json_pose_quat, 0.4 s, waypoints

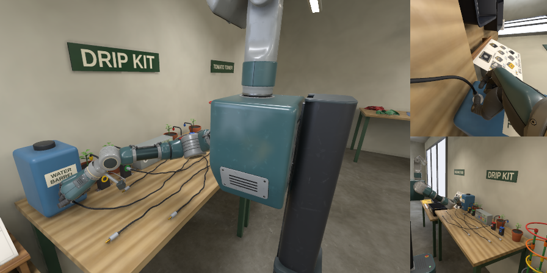R 654 180 55, 68 0 -73, -7 99 -7, 10, tips 17 29 106, 18 64 108, 7 44 74, -10 40 66, -21 39 60. Base. Camera -75 457 513, 48 -82 -31, -86 -51 2
{"arm": {"position": [0.654, 0.180, 0.055], "rotation": [0.366, -0.048, 0.929, -0.021], "gripper": 0.010, "thumb": [0.017, 0.029, 0.106], "index": [0.018, 0.064, 0.108], "middle": [0.007, 0.044, 0.074], "ring": [-0.010, 0.040, 0.066], "little": [-0.021, 0.039, 0.060]}, "base": [0.000, 0.000, 0.000]}

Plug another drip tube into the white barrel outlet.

{"arm": {"position": [0.655, 0.180, 0.042], "rotation": [0.367, -0.049, 0.929, -0.022]}}
